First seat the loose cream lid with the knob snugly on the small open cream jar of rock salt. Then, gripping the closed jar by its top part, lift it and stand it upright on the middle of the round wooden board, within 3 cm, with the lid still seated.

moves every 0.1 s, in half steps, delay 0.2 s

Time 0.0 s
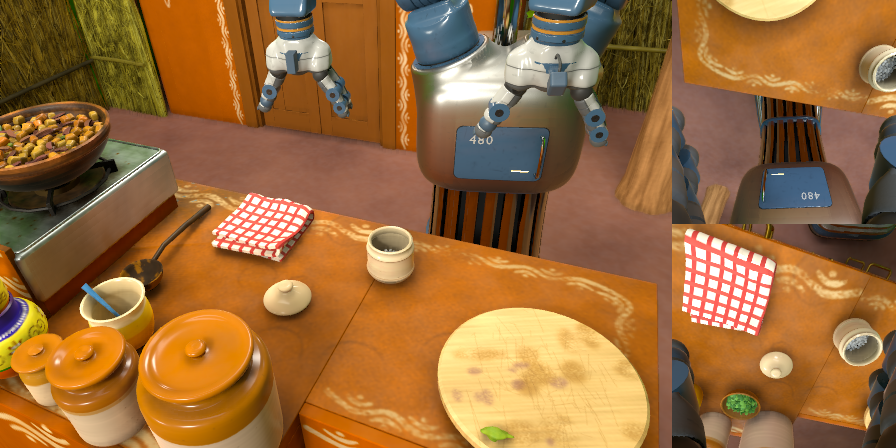C537 R478593465500600500598500480115t500428616i515570617m485570617e501491521 L560583410500600500402500520115t500572616i515429617m485429617e608503465

hold
R498506490t500505500i500494500m500494500
R495518476t500511500i500488500m500488500
R487532458t500511500i500489500m500489500
R483544441500500497500t500510499i500490499m500490499
R480550430498500496500t500510499i500490499m500490499
R477554428t500511500i500489500m500489500
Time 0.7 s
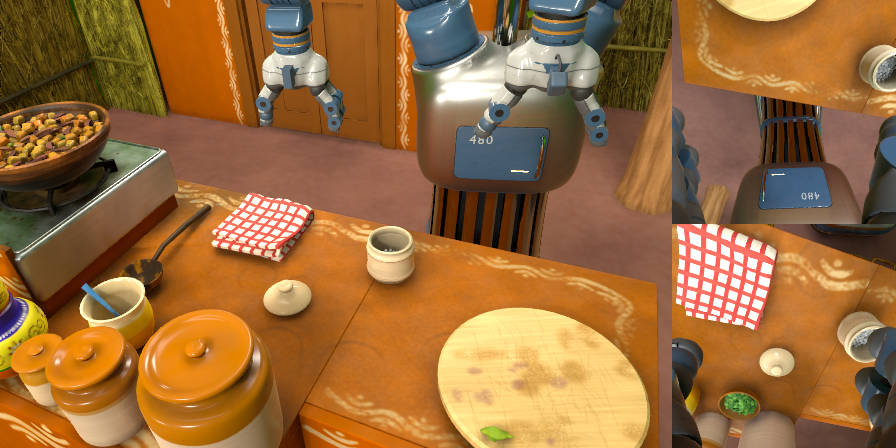C537 R476598458500600500598500480099t500438617i515559618m485559618e499494515 L560583410500600500402500520115t500572616i515429617m485429617e608503465

R478556426500500497500t500511500i500488500m500488500
R479558425498500496500t500512500i500488500m500488500
R478560426497500497500t500511500i500488500m500488500
R478562429497500497500t500511500i500488500m500488500
R481566432t500512500i500488500m500488500
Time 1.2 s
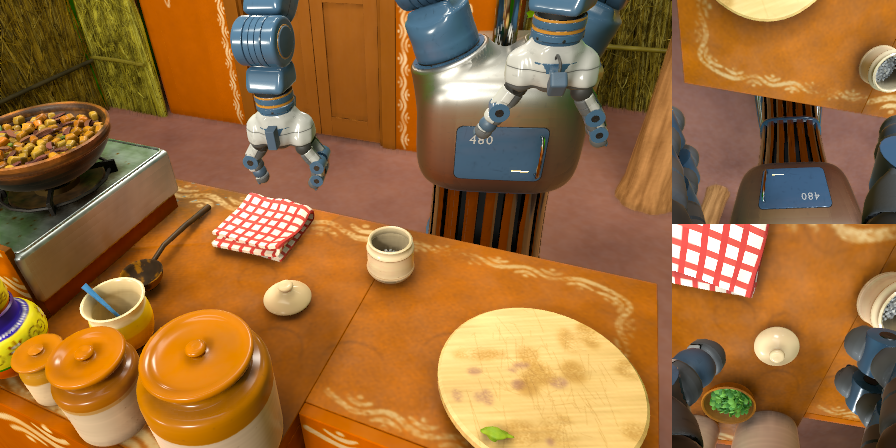C537 R470614437504600500598496480069t500453616i515544618m485544618e492509495 L560583410500600500402500520115t500572616i515429617m485429617e608503465

R483570436499500499500t500512500i500489500m500489500
R484572443499500499500t500504499i500496499m500496499
R488570454499500499500t500512496i500490497m500490497
R493562466t500502500i500498500m500498500 L500498503
R496548480t500509497i500493498m500493498
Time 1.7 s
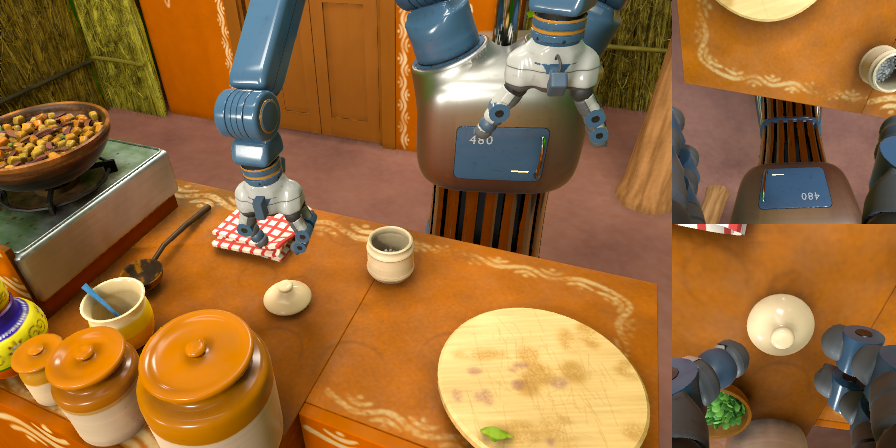C537 R465635419507600499598493480041t500468615i515531617m485531617e488538478 L560583410500600500402500520115t500572616i515429617m485429617e608503465

R500530492t500499501i500500501m500500501
Rt500506498i500495499m500495499
Rt500497502i500502501m500502501
hold
hold
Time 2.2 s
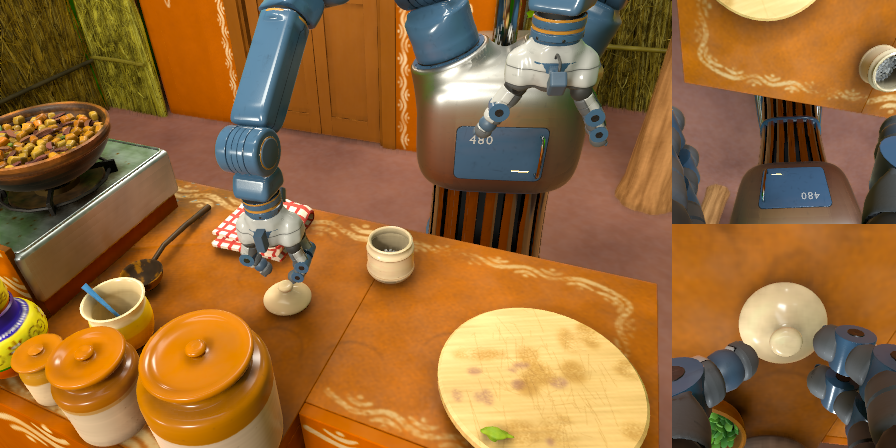C537 R464643416507600499598493480030t500473614i515526616m485526616e488546475 L560583410500600500402500520115t500572616i515429617m485429617e608503465

hold
Rt500499500
R499498501
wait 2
R500502500
R501518496
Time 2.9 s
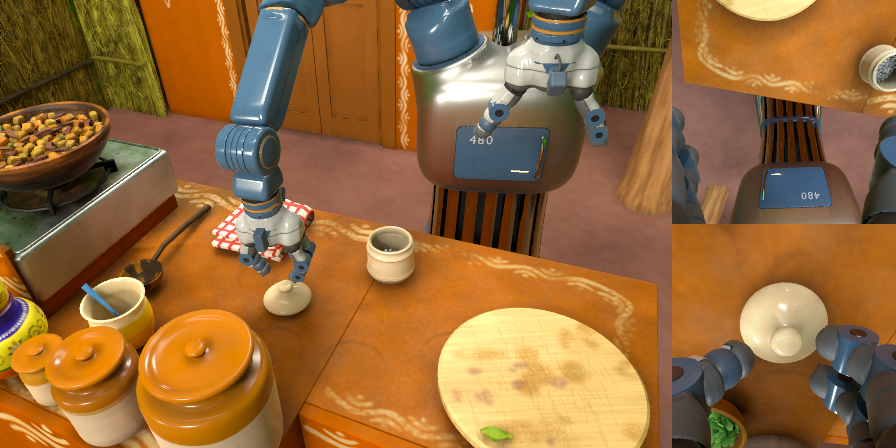C537 R464643416507600499598493480036t500470616i515528617m485528617e488545475 L560583410500600500402500520115t500572616i515429617m485429617e608503465

R503534494
R503534494
R501524496t500503500i500498500m500498500
R501514499t500505500i500496500m500496500
R501506501
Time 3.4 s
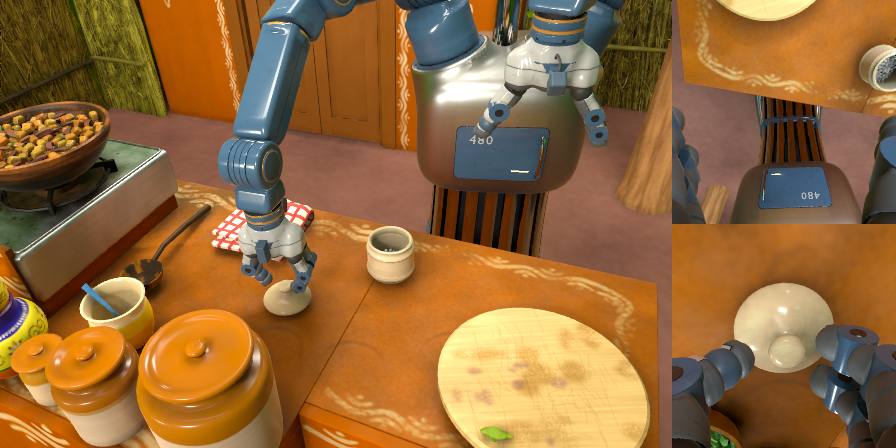C537 R464648415507600499598493480036t500470616i515528617m485528617e488551473 L560583410500600500402500520115t500572616i515429617m485429617e608503465

R499502501t500505500i500496500m500496500
Rt500505500i500496500m500496500
Rt500505500i500496500m500496500
Rt500505500i500495500m500495500
Rt500505500i500495500m500495500
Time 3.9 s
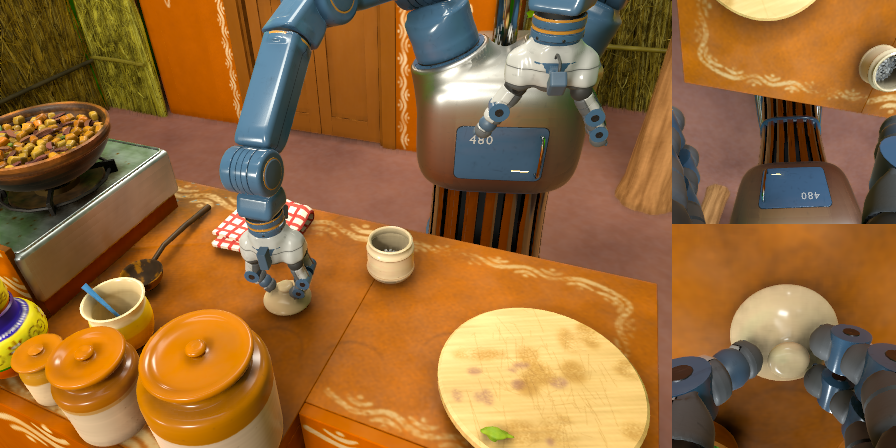C537 R464651414507600499598493480026t500476616i515524617m485524617e488553473 L560583410500600500402500520115t500572616i515429617m485429617e608503465

Rt500505500i500495500m500495500
Rt500500499i500497500m500500499
Rt500504498i500498499m500497499
Rt500507496i500495497m500495497
R500498500t500510495i500494496m500493497
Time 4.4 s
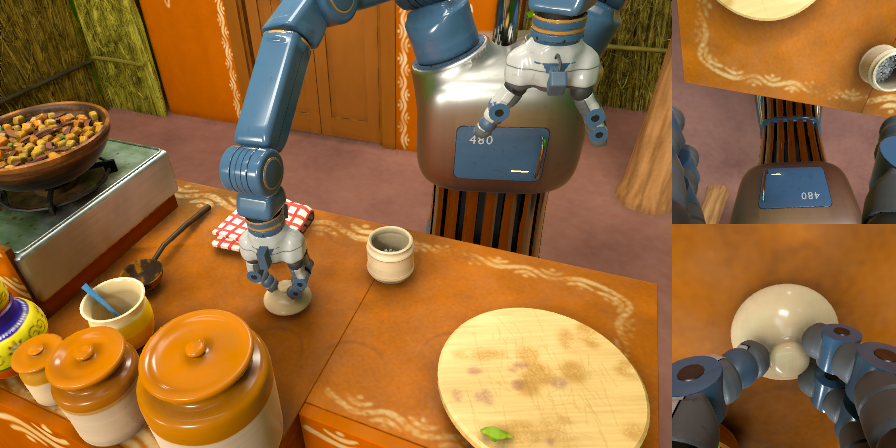C537 R464650414507600499598493480018t500479617i515520618m485521618e488553473 L560583410500600500402500520115t500572616i515429617m485429617e608503465

R501492501t500509495
R504480501i499493497
R512464505t500508496m501494497
R529446510
R543434515
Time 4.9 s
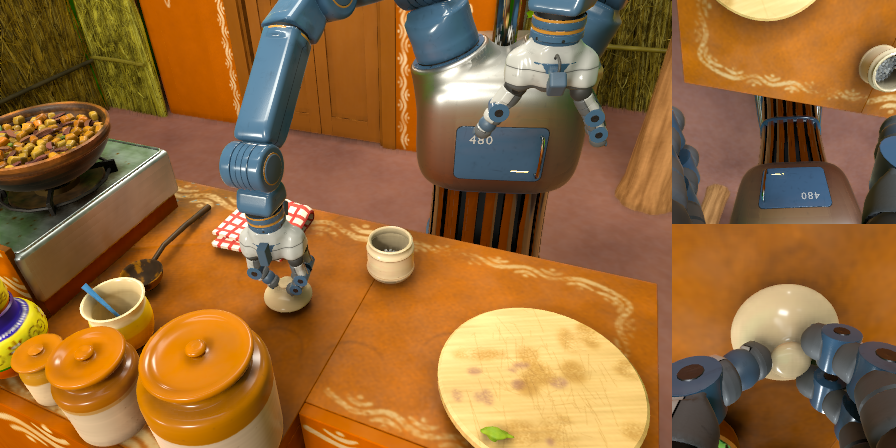C537 R466646415507600499598493480016t500481615i516519617m484519617e489548474 L560583410500600500402500520115t500572616i515429617m485429617e608503465

R558432520
R568436524
R576446526
R584458530
R588474531
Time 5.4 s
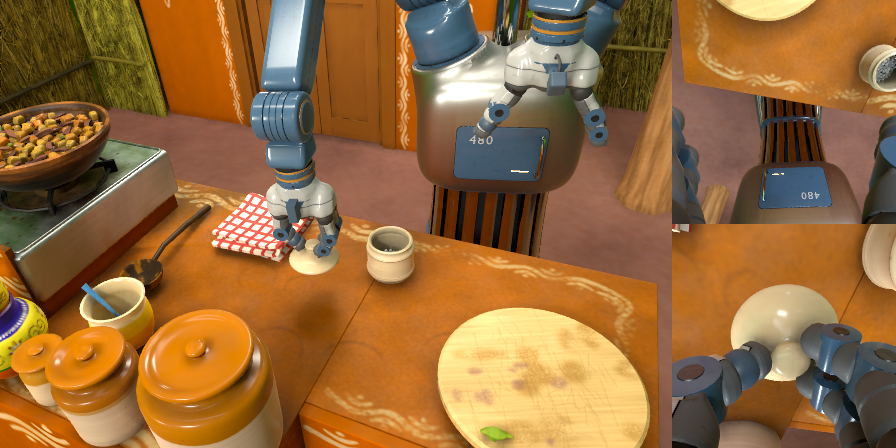C537 R482630420506600498598493480016t500481616i516519617m484519617e495526478 L560583410500600500402500520115t500572616i515429617m485429617e608503465

R588486531e544454505
R585496531
R578504527
R556510518
R535514512i498494497m502494498
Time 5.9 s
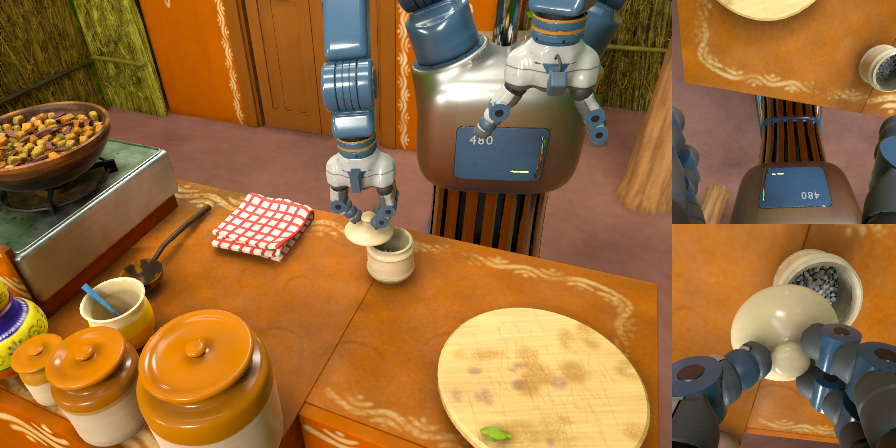C537 R503626428507600498598493480016t500481616i516519617m484519617e504515480 L560583410500600500402500520115t500572616i515429617m485429617e608503465

R516512506
R506504503
hold
hold
R499500501
R500510500
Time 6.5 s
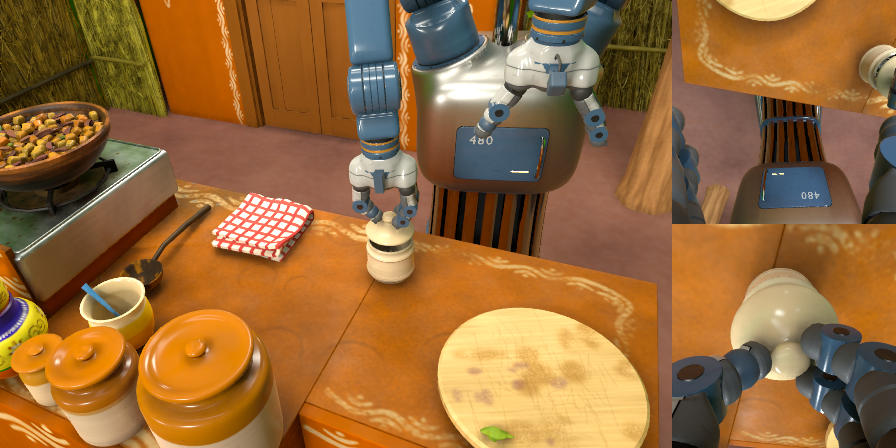C537 R510629430507600499598493480015t500481616i516519617m484519617e508514479 L560583410500600500402500520115t500572616i515429617m485429617e608503465

R500522500
R500522500
R500518500
R500516503
R500518503
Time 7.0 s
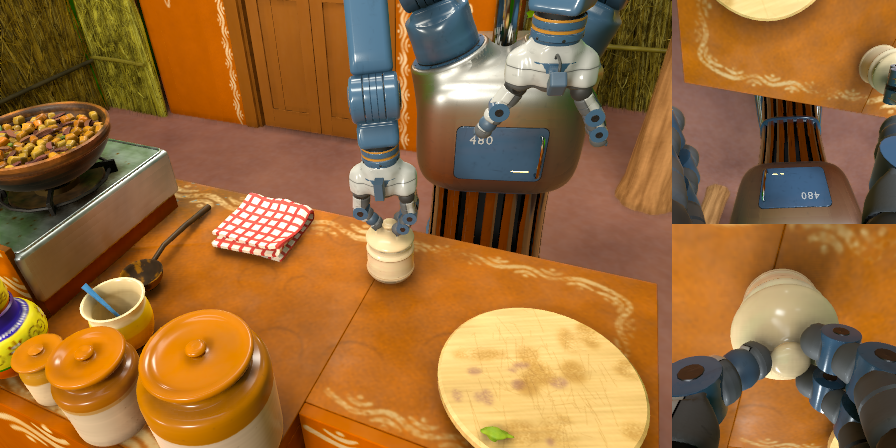C537 R510633430507600499598493480015t500481616i515519617m484519617e508516477 L560583410500600500402500520115t500572616i515429617m485429617e608503465

R500522503m503494497
R500524503i500494498m501494498
R500528503
R500530503
hold
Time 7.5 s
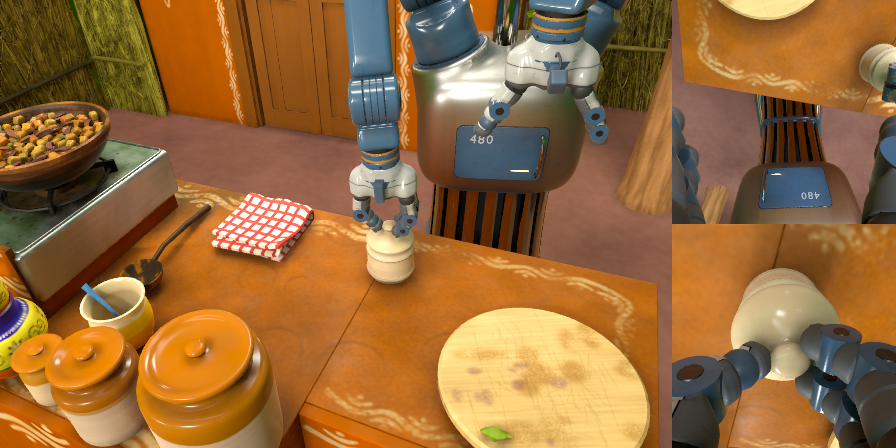C537 R510634430507600498598493480015t500481615i516519616m484519617e507517476 L560583411500600500402500520115t500572616i515429617m485429617e608503465

R500532503
hold
Rt500506498i500497499m500497499
Rt500504499i500498500m500498500
hold
R500530503t500503499i500498500m500499500 Lt500498500i500503500m500503500
R500522503t500501500i500499500 Lt500495500i500505500m500505500
R500514503t500499500i500501500m500501500 Lt500495500i500505500m500505500
R500506503t500499500 Lt500495500i500504500m500504500
R500500503t500498500i500503500m500503500 Lt500495500i500504500m500504500
R500496503t500497499i500503500m500503500 Lt500498501i500501501m500501501
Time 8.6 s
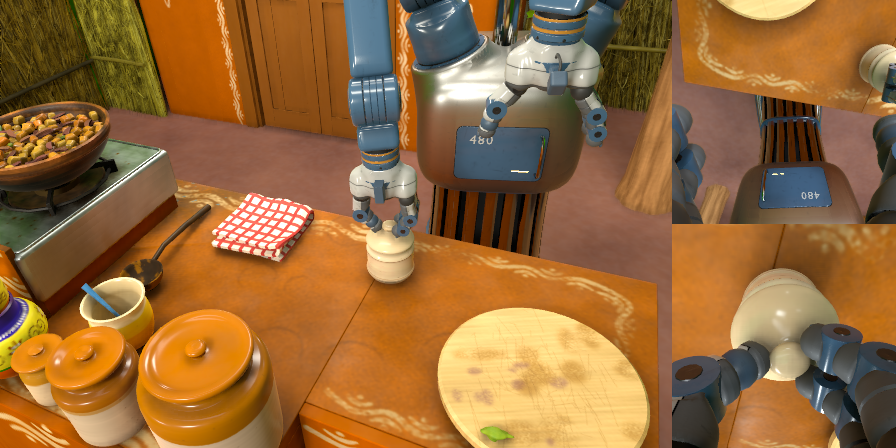C537 R510634430507600498598493480017t500480616i516519616m484519616e507517476 L560583410500600500402500520110t500567616i515435618m485435618e608503465

R500494503t500493500i499507501m500507501 L499502501t500489503i500508502m500508502
R499482501t500488500i499512501m501514501 L486512509499504501500t500499500i500501500m500501500
R497466503t500484501i499517501m501519501 L471526517496510502500t500489501i500509501m500509501
R488446508t500482500i500518500m501518500 L454540524492518503500t500481500i500515501m500515501
R474434517t500487500i500513500m500512500 L443550530489524506500t500503499i500498499m500498499
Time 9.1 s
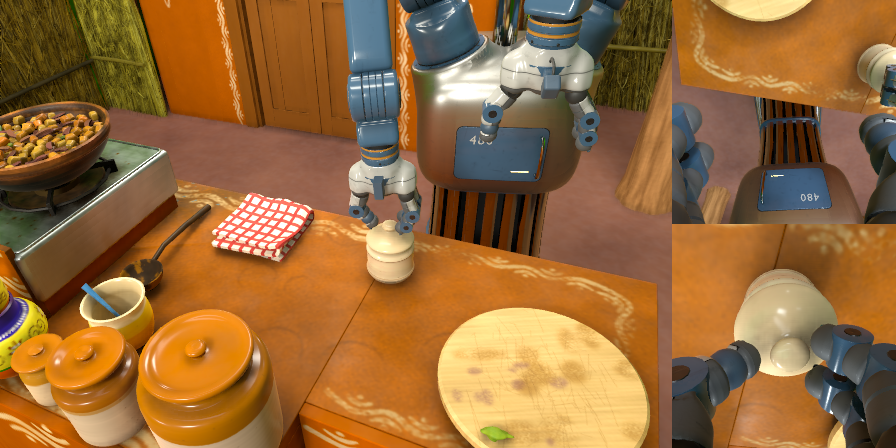C537 R510630430507600499598493480038t500469616i515530617m484531617e507514479 L557586412499600499403500524097t500560618i515440619m485440619e606503465

R453436531 L441552533486526506500t500508498
R436446541 L442552531485528508500
R424462548 L444552533485530508500
R422474551 L445550531485530508500t500503499i500498499m500498499
R420480552 L445552528485530508500
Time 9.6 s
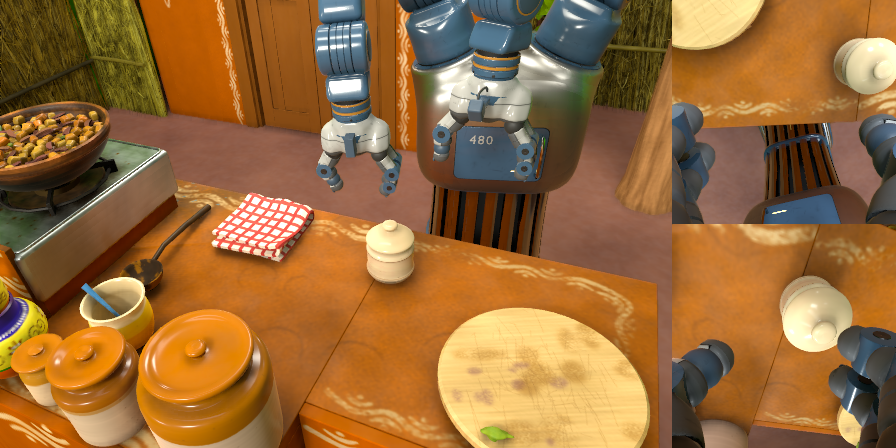C537 R498615437507600498598493480063t500457616i515542617m485542617e503506490 L543599419492599489411498545098t500560617i515440618m485440618e600505466

R418484552 L445552528486530509500
R419484551 L443556530488530508500
R424484548 L441560533486530506500
R437488540 L441562533486526506500
R452490532 L445560528489520506500
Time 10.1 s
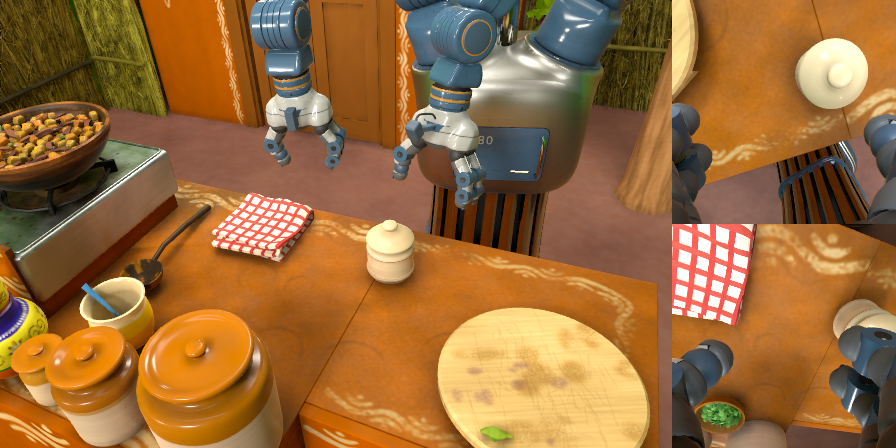C537 R474610453507600498598493480063t500456616i515542617m485542617e493502505 L525616428480596479430501571101t500562616i515439618m485439618e585512468

R475494518 L456552522
L470540516499502501500
L483522509
hold
hold
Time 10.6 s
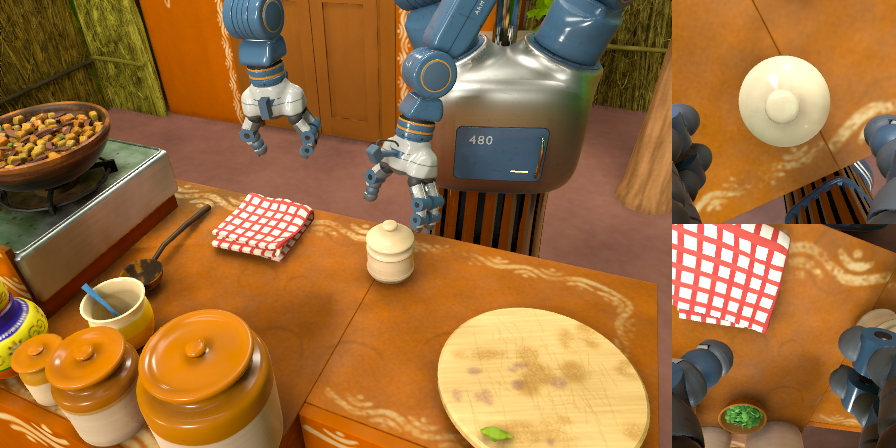C537 R467608457507600499598493480063t500456616i515542617m485542617e491502508 L515629434475594476437503577101t500562616i515439618m485439618e574519471

hold
L501512499
L500528497
L498542496
L495548493e488538484
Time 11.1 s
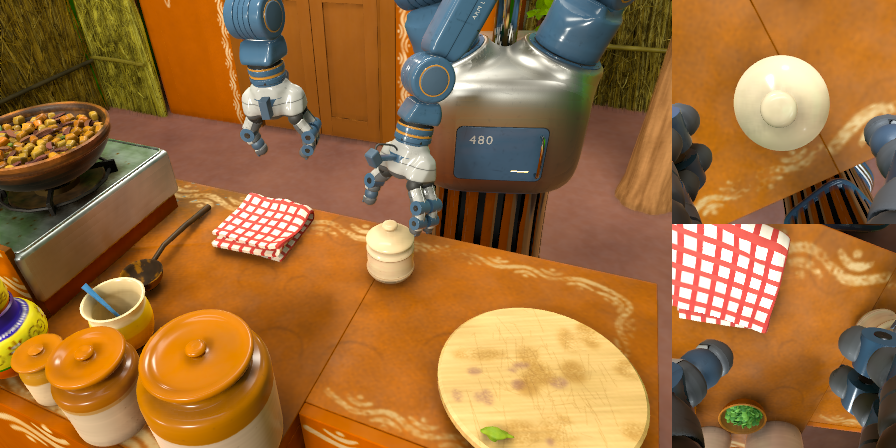C537 R467608457507600499598493480063t500456616i515542617m485542617e491502508 L514631433475594476436503577101t500562616i515439618m485439618e573521471

L491546492e489542482
L491542492e487538488
L493532493e488532492
L494522495t500497500i500502500m500502500e493522496
L497514497t500492500i500508500m500508500e496512499
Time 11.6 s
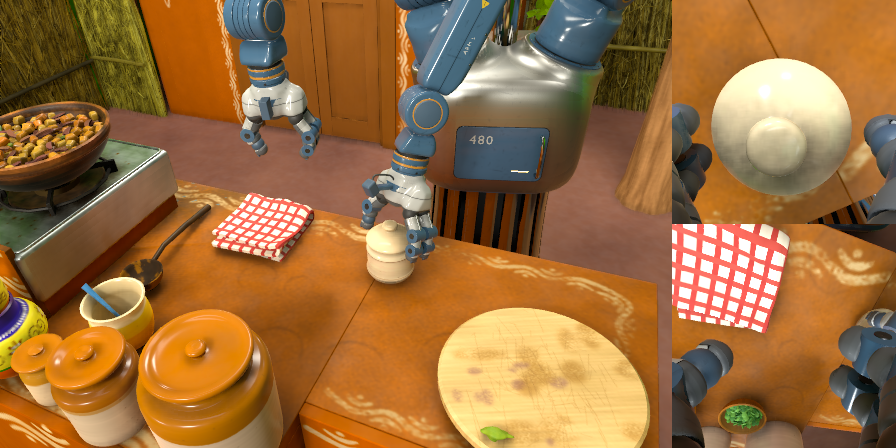C537 R467608457507600499598493480063t500456616i515542617m485542617e491502508 L513643431475594476436503577101t500562616i515439618m485439618e569531468

L499506499t500488500i500512500m500512500e496508499
Lt500489500i500512500m500512500e499504499
R499500501 Lt500489500i500512500m500512500
L500500500t500489500i500512500m500512500
L500500500t500498500i500501500m500502500
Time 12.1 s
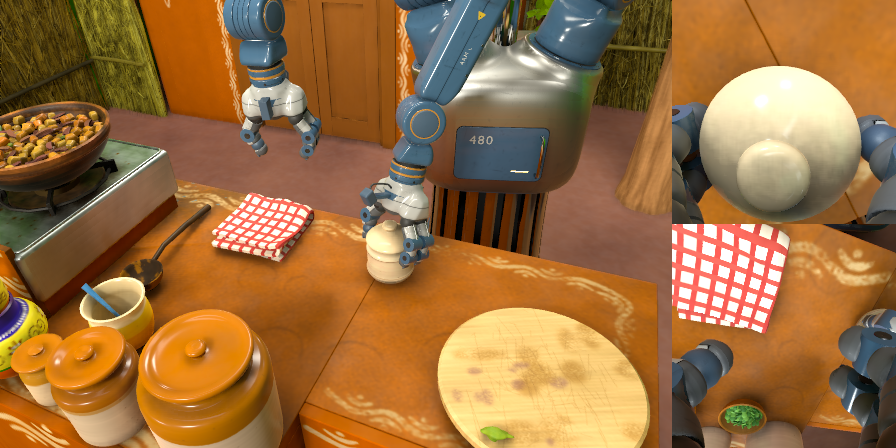C537 R467608457507600499598493480063t500456616i515542617m485542617e491502508 L512646431475594476436503577079t500551616i515450618m485450618e568534467

Lt500492499i500505499m500506499
Lt500482497i500513498m500513498
Lt500475494i500520497m500520497
hold
Lt500473492i499522495m501523495
hold
hold
L501496501
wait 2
L504478496
L508460488
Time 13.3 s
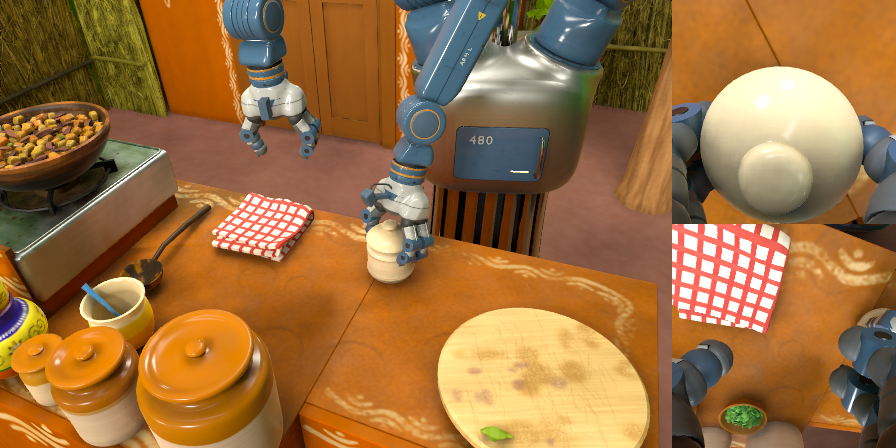C537 R467608457507600499598493480063t500456616i515542617m485542617e491502508 L512646431475594476436503577069t500546616i516455617m484454617e568534467

L517450472
L528444458500496500500
L539444439500488500500
L547450427500482500500
L554460417500480500500
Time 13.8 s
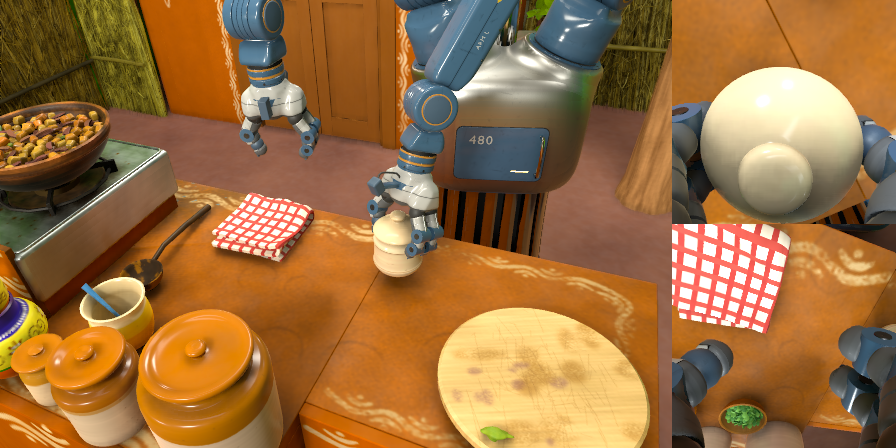C537 R467608457507600499598493480063t500456616i515542617m485542617e491502508 L516636425476594476435503576069t500546616i516455617m484454617e575528464

L556468411500476500500
L558478409500474500500i498522495m503523495
L558486409500474500500
L558492409500476500500
L558496409500476500500
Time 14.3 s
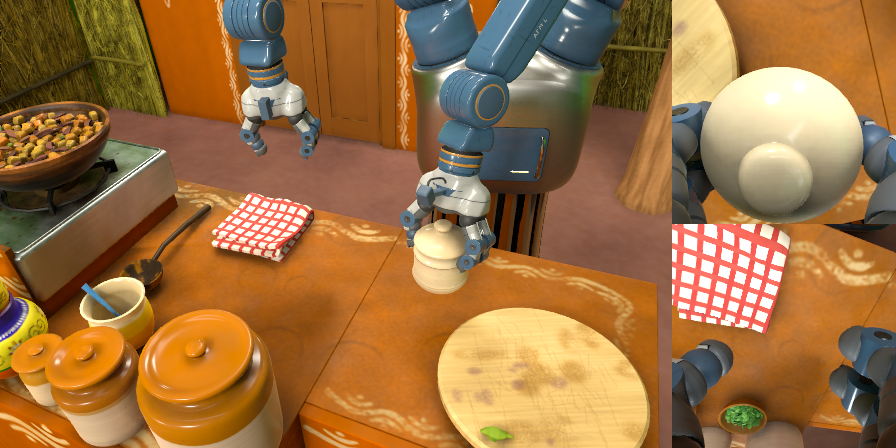C537 R467608457507600499598493480063t500456616i515542617m485542617e491502508 L530627401481594472421503561069t500546616i516455617m484454617e587527456

L559498408500476500500
L559502411500480500500
L553510418497486500500
L545520430497492500500
L534530447
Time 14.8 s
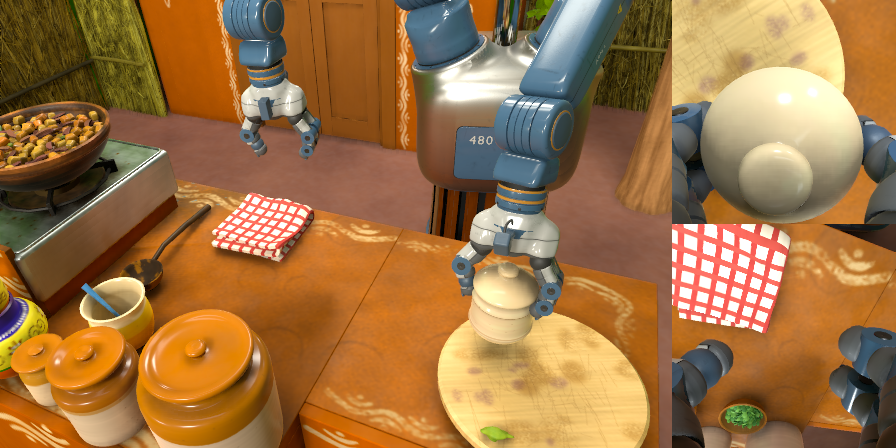C537 R467608457507600499598493480063t500456616i515542617m485542617e491502508 L548627373488594469409502541069t500546616i516455617m484454617e595542446

L524534465
L512528481
L505518491
hold
L501502501
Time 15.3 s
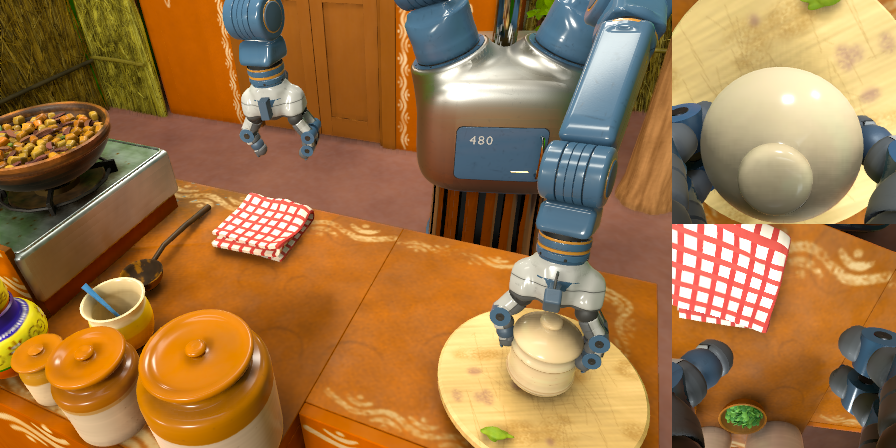C537 R467608457507600499598493480063t500456616i515542617m485542617e491502508 L555636362489594468408503539069t500546616i516455617m484454617e597556443

Li496522495m503523495
hold
hold
Lt500480495i498517497m502518497
Lt500493500i499506500m501506500
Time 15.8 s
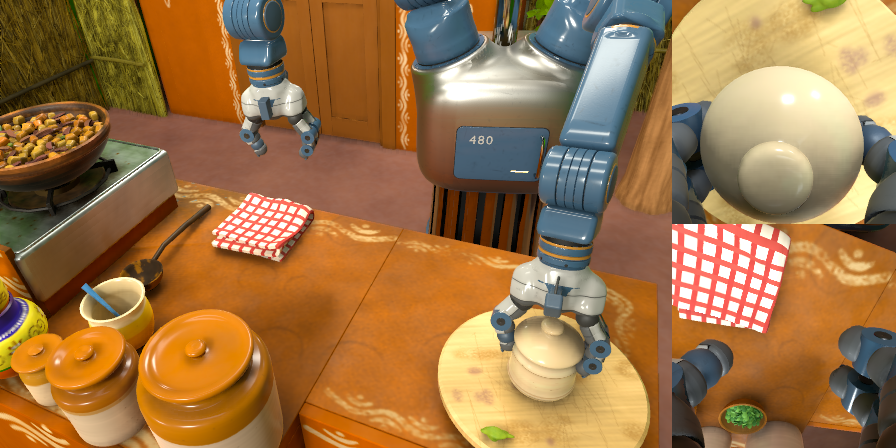C537 R467608457507600499598493480063t500456616i515542617m485542617e491502508 L555636362489594467408503539069t500546616i516455617m485454617e597557443

Lt500501500i500499500m500499500
Lt500501500
Lt500501500i500498500m500498500
Lt500502500i499498500m500498500
L500500500t500506500i499495500m500494500
L500498500t500512500i499488500m500488500
L500486503t500516500i499484500m500485500
L500472506t500517500i499483500m500485501
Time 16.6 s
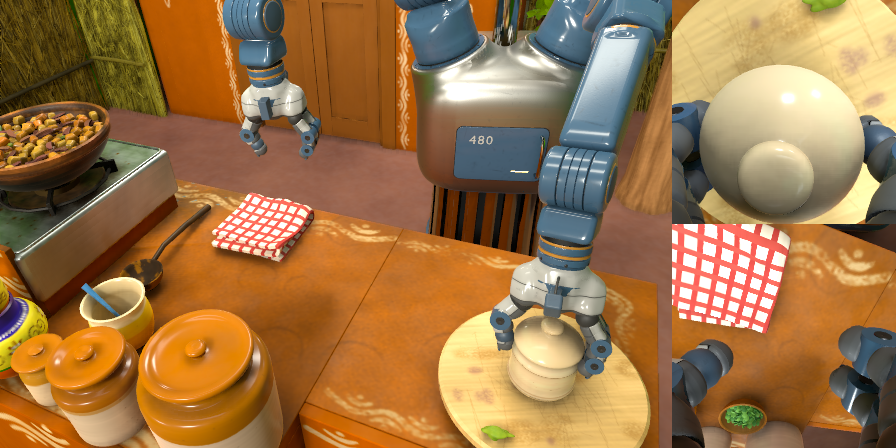C537 R467608457507600499598493480063t500456616i515542617m485542617e491502508 L555636362489594468408503539077t500550616i516451617m485450617e597557443

L503452508t500511500m500490500
L505436513t500507500m500494500
L507420519
L511414529t500501500
L519422544e532406524
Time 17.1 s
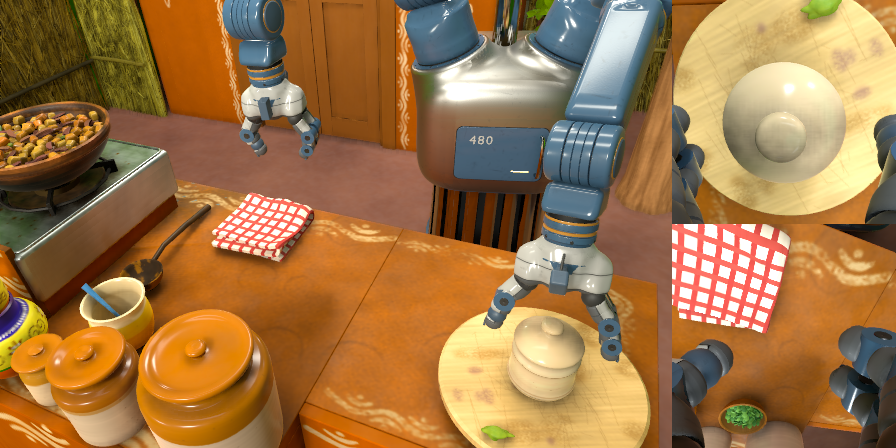C537 R467608457507600499598493480063t500456616i515542617m485542617e491502508 L556625364489594467408503539115t500570616i515432617m485432618e599542444

L524438557e535408529
L524454554e528426528
L518468543
L508484524
hold
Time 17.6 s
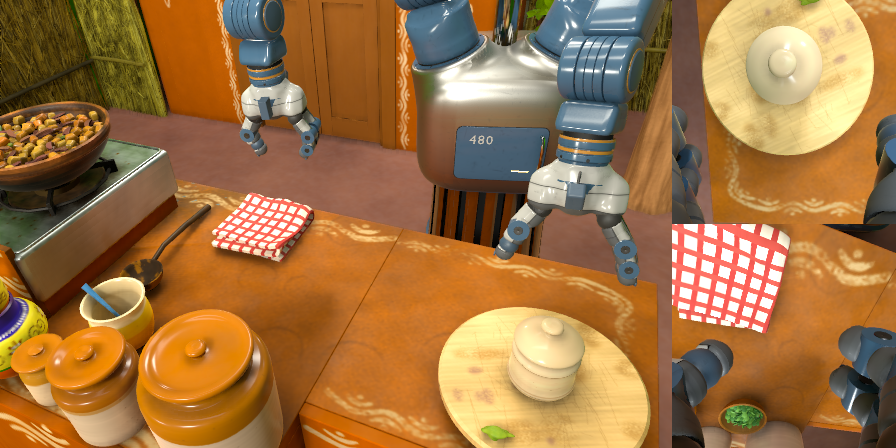C537 R467608457507600499598493480063t500456616i515542617m485542617e491502508 L561608376489594467408503539115t500570616i515431617m485431618e606522450

L501502501
hold
hold
L500498500
hold
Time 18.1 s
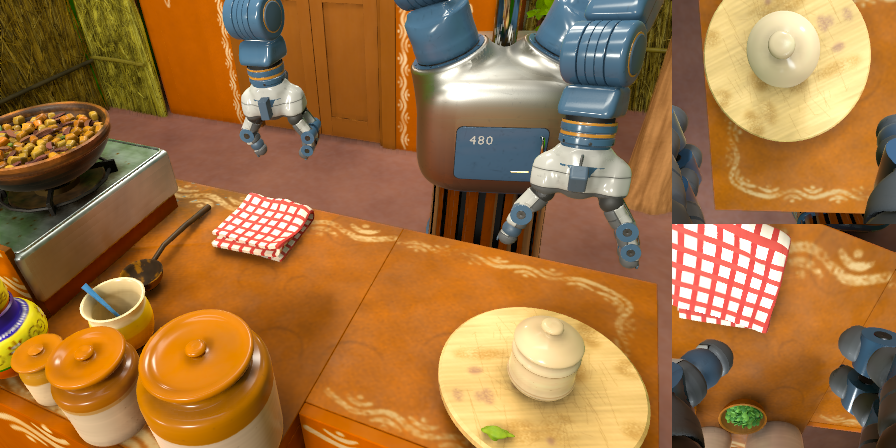C537 R467608457507600499598493480063t500456616i515542617m485542617e491502508 L562606379489594467408503539115t500570616i515431617m485431618e608518452

hold
hold
hold
hold
hold
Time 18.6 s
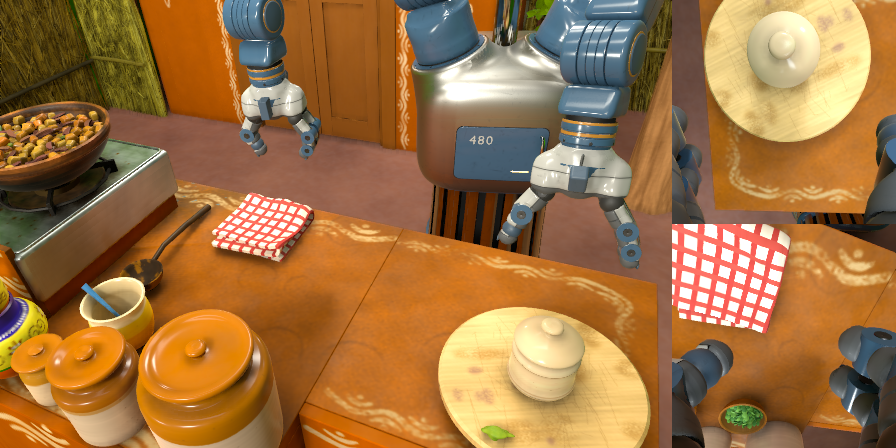C537 R467608457507600499598493480063t500456616i515542617m485542617e491502508 L562606379489594468408503539115t500570616i515431617m485431618e608519452

hold
hold
hold
hold
hold
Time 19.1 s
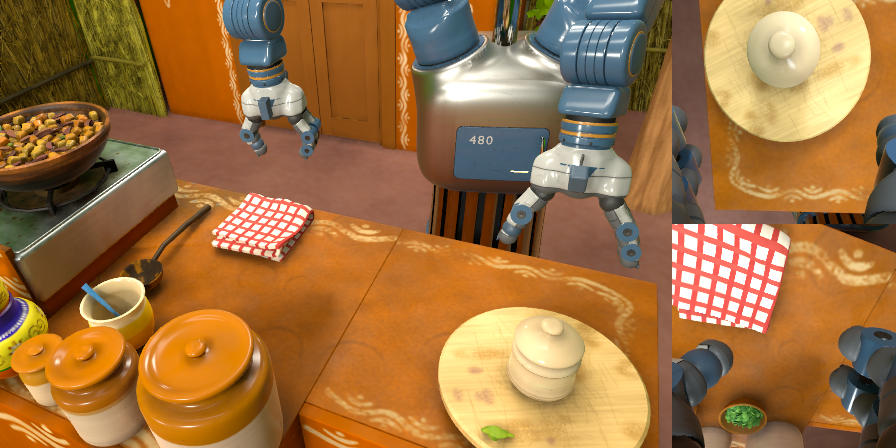C537 R467608457507600499598493480063t500456616i515542617m485542617e491502508 L562606379489594468408503539115t500570616i515431617m485431618e608519452

done
